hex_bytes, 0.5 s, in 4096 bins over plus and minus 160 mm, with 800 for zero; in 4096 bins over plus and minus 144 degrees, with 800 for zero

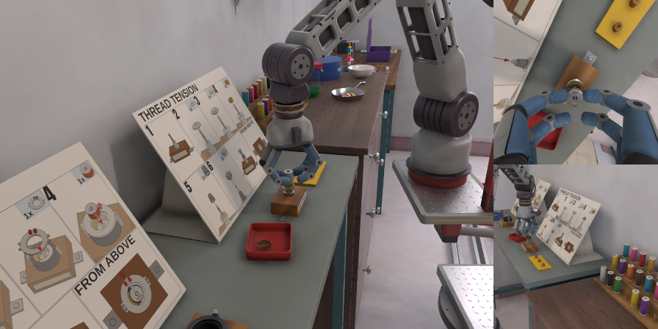R 68 411 805, 0 100 1, 97 0 23, 18, tips 19 -17 132, 18 17 131, -18 15 131, -18 -15 130. Base. Camera 484, -3 41 91, 100 7 0

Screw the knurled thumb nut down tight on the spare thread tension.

86173F80A7FC7FDB0EFC480185D7C78007817AA8007737AD8008847BB800800800
